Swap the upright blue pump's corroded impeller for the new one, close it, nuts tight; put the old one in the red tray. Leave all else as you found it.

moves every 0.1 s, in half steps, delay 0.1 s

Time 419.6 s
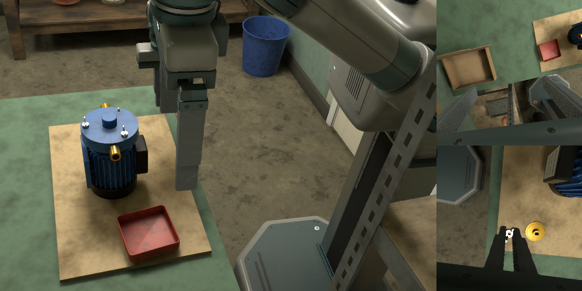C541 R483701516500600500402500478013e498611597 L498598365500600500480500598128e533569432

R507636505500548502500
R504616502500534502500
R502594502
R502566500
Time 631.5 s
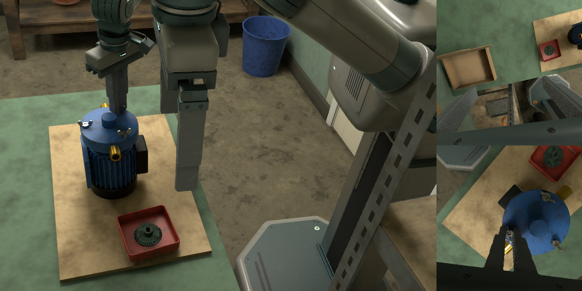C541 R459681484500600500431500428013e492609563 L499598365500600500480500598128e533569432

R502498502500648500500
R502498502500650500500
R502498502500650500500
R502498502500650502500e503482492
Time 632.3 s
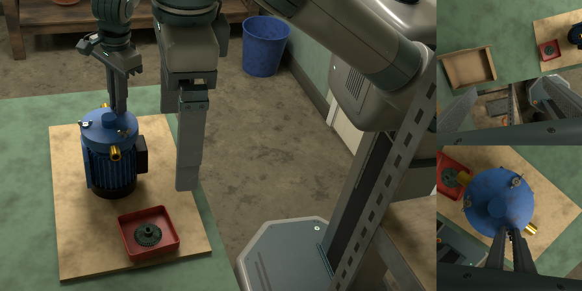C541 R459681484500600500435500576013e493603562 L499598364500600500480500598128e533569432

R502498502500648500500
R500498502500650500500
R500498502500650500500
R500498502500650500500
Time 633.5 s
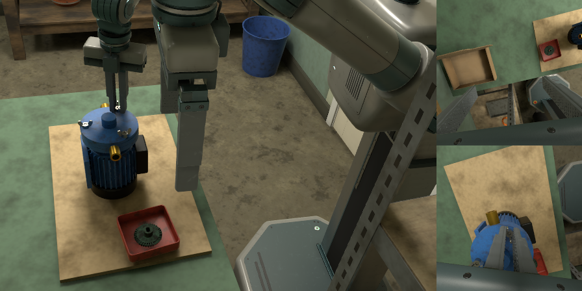C541 R459681484500600500599500489013e497589557 L499598364500600500480500598128e533569432

hold
hold
hold
hold
R502498502500454500500
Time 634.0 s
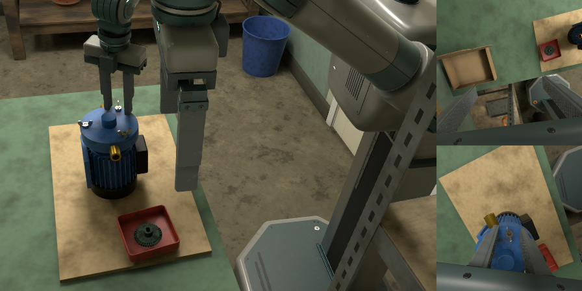C541 R459681484500600500596500473040e498588556 L499598365500600500480500598128e533569432

R502498502500408500500
R502500502500370500500
R502500504500356500500
R502498502500352500500
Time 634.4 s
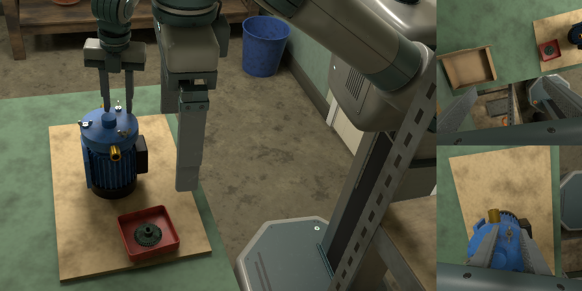C541 R459681484500600500599500511040e497591558 L499598364500600500480500598128e533569432

R502498502500352500500
R502498502500352502500
R502500502500352502500
R502498502500350500500e492530503
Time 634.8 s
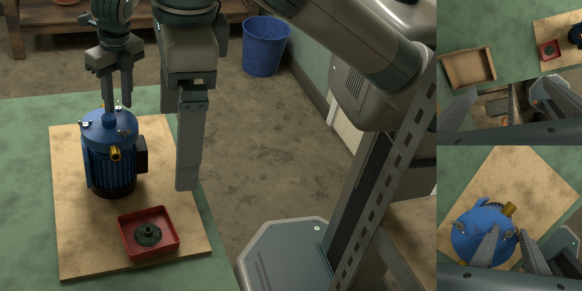C541 R459681484500600500559500581040e495596560 L499598364500600500480500598128e533569432

R502498502500350500500
R502498502500350500500
R502498502500352500500
R502500502500352500500
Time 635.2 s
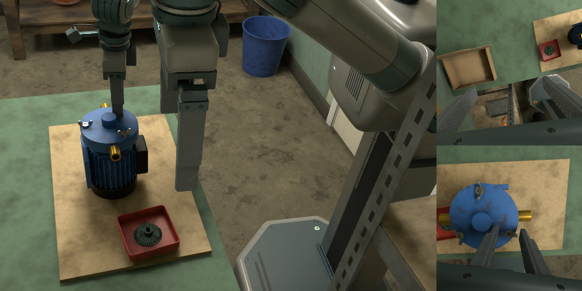C541 R459681484500600500479500598040e494600561 L499598365500600500480500598128e533569432

R502498502500352500500e494524499
R502498500500352500500
R502498502500352500500
R502498502500350500500
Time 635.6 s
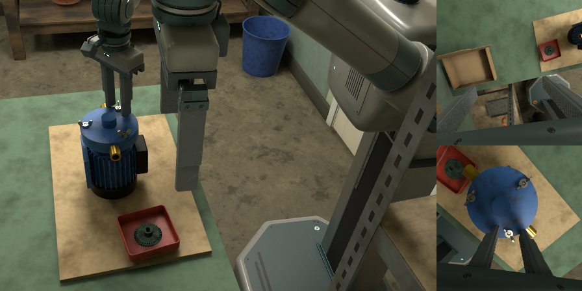C541 R459681484500600500413500550040e493604562 L499598365500600500480500598128e533569432

R502498502500350500500
R502498502500350500500
R502498502500352500500e498516498
R502498500500352500500
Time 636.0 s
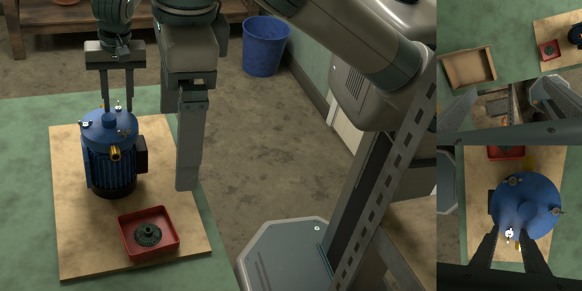C541 R459681484500600500402500479040e492608563 L499598365500600500480500598128e533569432

R502500502500352500500
R502498502500352500500
R502498502500352500500
R502498502500350500500
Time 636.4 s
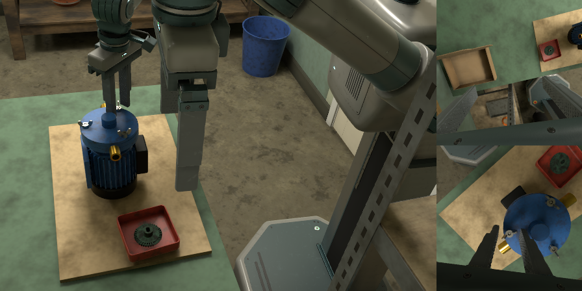C541 R459681484500600500459500409040e492610563 L499598364500600500480500598128e533569432

R502498502500350500500
R502498502500350500500e497512490
R502498500500360500500
R502498500500398502500
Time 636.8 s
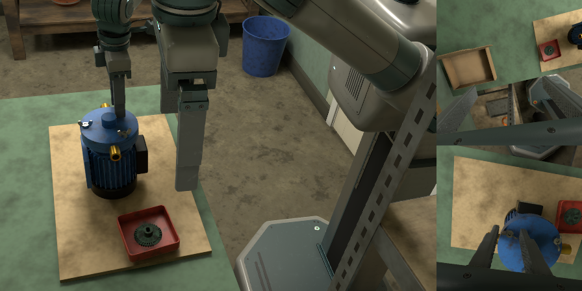C541 R459681484500600500541500409040e491613563 L499598365500600500480500598128e533569432

R502498500500442502460
R502498502
hold
R502498502500500500500
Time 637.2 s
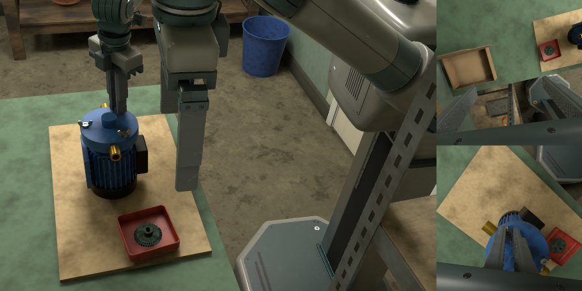C541 R459681484500600500577500436013e491613563 L499598364500600500480500598128e533569432

hold
hold
R502498502500546500500
R502498502500594500500
R502498502500632500500
